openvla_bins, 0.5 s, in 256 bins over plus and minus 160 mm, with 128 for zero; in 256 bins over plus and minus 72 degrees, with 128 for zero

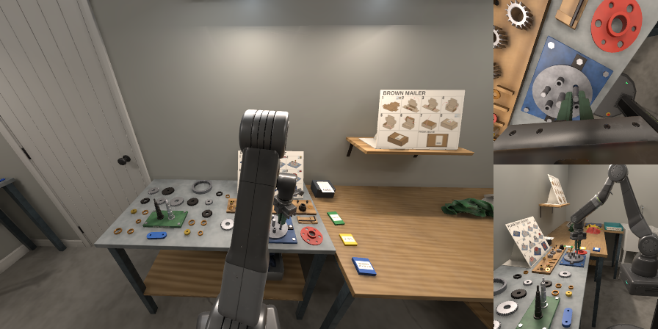R 168 270 791, 0 88 48, 51 42 -76, 11. Base. Camera 1552, 0 -87 -48

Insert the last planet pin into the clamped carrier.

127 132 130 128 128 128 0 128 128 128
